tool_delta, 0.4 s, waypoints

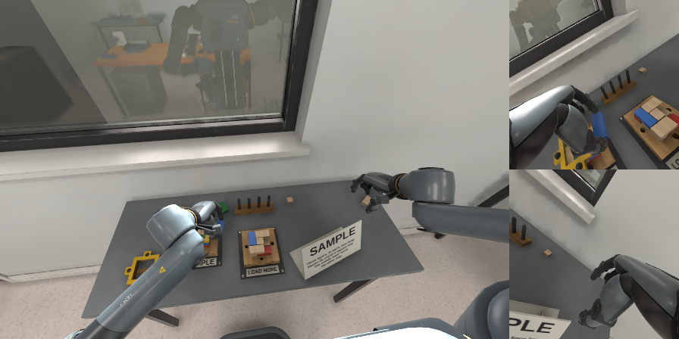R 349 521 368, 0 100 0, -13 0 99, 41, tips 17 7 124, 27 85 125, 6 44 75, -13 40 66. L -119 568 297, 21 98 -3, -1 -3 -100, 28, tips 16 -14 123, 26 -74 125, 6 -45 64, -14 -43 56. Base. Camera 1517, 0 72 69, 100 0 0

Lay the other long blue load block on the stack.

R500500500500500500501t500500500i500500500m500500499r500500500 L627531561505501475485t504486499i499513497m500500500r500500500
